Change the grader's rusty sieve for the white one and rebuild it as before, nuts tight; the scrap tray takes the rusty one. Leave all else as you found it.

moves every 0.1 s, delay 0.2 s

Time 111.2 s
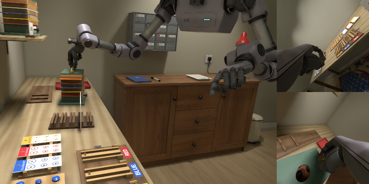C515 R407551571500600500425500566021t515530624i522564625m505566625r489540563l473538556e495527596 L572545410490585449582536544000t532422594i526390621m505460564r489462559l473464554e658532495

R501499500500453500500r500500497l500500498
R501498501499453499500
R500498501499453499500i500494498r500501497l500501498
R500498501499454500500
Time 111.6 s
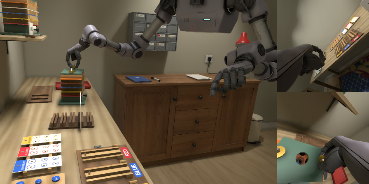C515 R408551571500600501400500495020t516529624i522563625m505566625r489540559l473538554e496523620 L573545410490586449582536544000t532422594i526390621m505460564r489462559l473464554e658532495

R500498501499454500500
R500497501499454500500t500514496r500501499l500501499
R500497501499467500500
R499497500498486500500
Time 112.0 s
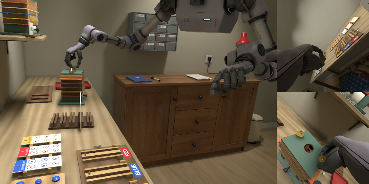C515 R408551572500600501421501438020t516529624i522563625m505566625r488541557l473539552e491509637 L573545411490586449582536544000t532422594i526390621m505460564r489462559l473464554e658532495

Rr500502499l500501499
hold
hold
R499490500
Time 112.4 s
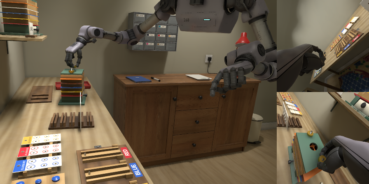C515 R408550572500600500436500423020t515529624i522563624m505566625r488543555l472540551e489506639 L573545411490585449582536544000t532422594i526390621m505460564r489462559l473464554e658532495

R499476500501500500500
R498472503502503500500
R498476507503508499500
R499490512504513499500
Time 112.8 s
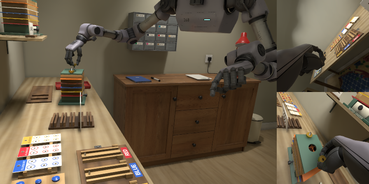C515 R408544572500600500435500424020t515529624i522563624m505566625r488543555l472540551e487501641 L572545411490585449582536544000t532422594i526390621m505460564r489462559l473464554e658532495

R499503516504517499500
R499512516504518500500
R499515516504518501500
R499517515503518501500
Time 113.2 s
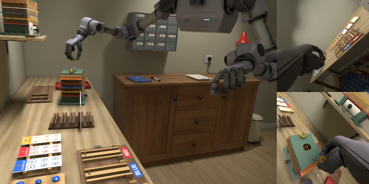C515 R408541578502600506421505439020t515529624i522563624m505566625r488543555l472540551e488500643 L572545411490585449582536544000t532422594i526390621m505460564r489462559l473464554e658532495

R500518516502518501500
R501521516501519501500
R503524517500519500500
R503525517500518500500
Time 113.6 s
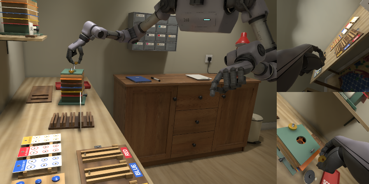C515 R408549585503600509407506464020t515529624i522563624m505566625r488543555l472540551e492506643 L572545411490585449582536544000t532422594i526390621m505460564r489462559l473464554e658532495

R503525518500518500500
R504525519499519500500
R504524520500519501500
R504523521500518501500
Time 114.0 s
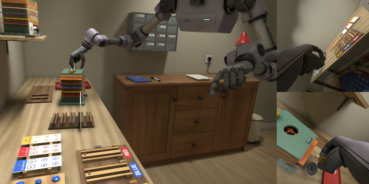C515 R409560592505600506401506491020t515529624i522563624m505566625r488543555l472540551e497512642 L572545411490585449582536544000t532422594i526390621m505460564r489462559l473464554e658532495

R505522520500518501500
R506523521500518502500
R508525520499518503500
R511529518499518503500
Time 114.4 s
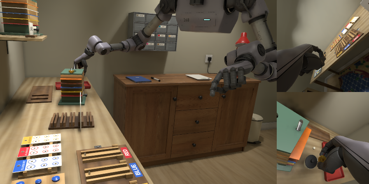C515 R411570601505600504402504520020t515529624i522563624m505566625r488543555l472540551e502517641 L572545411490585449582536544000t532422594i526390621m505460564r489462559l473464554e658532495

R514535516498518503500
R514539511498514503500
R512541506499510502500
R507532502t502514496i500495499
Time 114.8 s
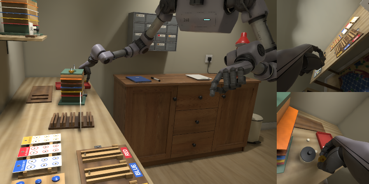C515 R417586609501600500411501546020t515529624i522563624m505566625r488543555l472540551e510523637 L572545411490585449582536544000t532422594i526390621m505460564r489462559l473464554e658532495

R503521500500501501500t502513496i500496499
R500510500t501506499i500498500m500497499
Rt499500500i500500499m500501500
Rt499499500
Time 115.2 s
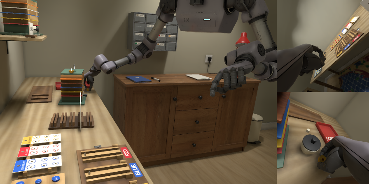C515 R419596609500600500413500550021t515529624i522563625m505566625r488543555l472540551e513528632 L572545411490585449582536544000t532422594i526390621m505460564r489462559l473464554e658532495

Ri500501500m500501500
Rt500499500
Rt500498500i500502501m500502500
Rt500494500i501506500m500506500r500499502l500499501
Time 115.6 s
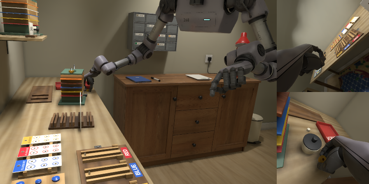C515 R419596609500600500413500550024t514527624i522564624m505568625r488543555l472540551e513528631 L572545411490585449582536544000t532422594i526390621m505460564r489462559l473464554e658532495

Rt501492500i501508500m500507500r500498506l500499504
Rt501494500i501507500m500505500r500497506l500499504
Rr500498507l500499505
Ri500502500r500499505l500499504
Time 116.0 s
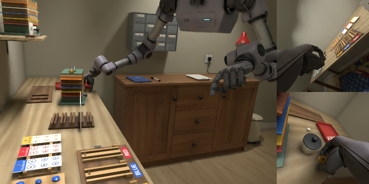C515 R419596609500600500413500550037t515521624i523571625m505574625r488542559l473539553e513528631 L572545411490585449582536544000t532422594i526390621m505460564r489462559l473464554e658532495

Rl500499504
Rr500500502
hold
hold
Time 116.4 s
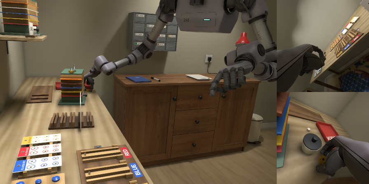C515 R419596609500600500413500550040t515519624i523574625m505575625r489540565l473538559e513528631 L572545411490585449582536544000t532422594i526390621m505460564r489462559l473464554e658532495

R499480499
R499460496
R498450490500498500500
R499450482500496500500
R499449476500496499500
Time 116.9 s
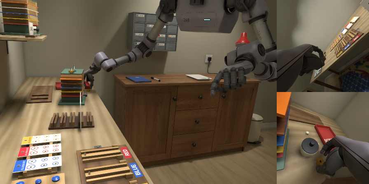C515 R419586608500600500413499550040t515519624i523574625m505575625r489540566l473538559e511523638 L572545411490585449582536544000t532422594i526390621m505460564r489462559l473464554e658532495

R499449475500496499500
R498450473500495500500
R498453469500494500500
R497459463500493499500
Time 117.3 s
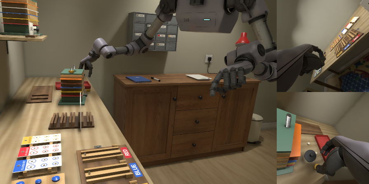C515 R418564598500600500410500544040t515519624i523574625m505575625r489540566l473538559e504518640 L572545411490585449582536544000t532422594i526390621m505460564r489462559l473464554e658532495

R497465458500492499500
R497472454500492500500
R497479450500491500500
R497487447500490500500
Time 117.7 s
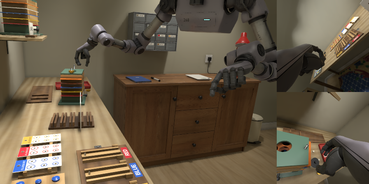C515 R416546582500600500406500534040t515519624i523574625m505575625r489540566l473538559e499525622 L572545411490585449582536544000t532422594i526390621m505460564r489462559l473464554e658532495

R497492446500490500500
R496494445500490500500
R496496446500490500500
R497503456500492500500
